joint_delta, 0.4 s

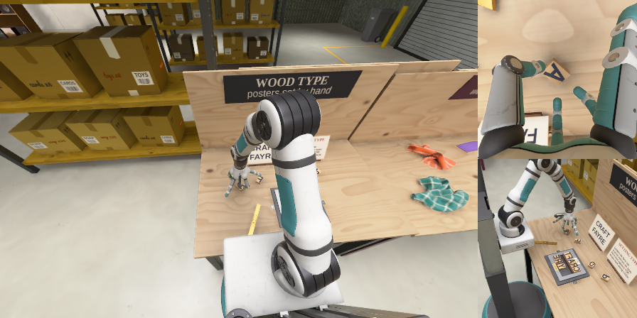R joints -15 31 119 0 30 -13, 496 118 61, 0 0 -100, 88 47 0, 65, tips 0 -44 146, 110 -36 131, 23 31 146, -23 32 146, -113 -37 129. Torso joints 743. Base. Camera 19 179 835, 64 -7 -77, -11 -99 0

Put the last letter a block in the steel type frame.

R499501499499500384499t500503500i503499497m502502500r498501501l499500499 B500500500
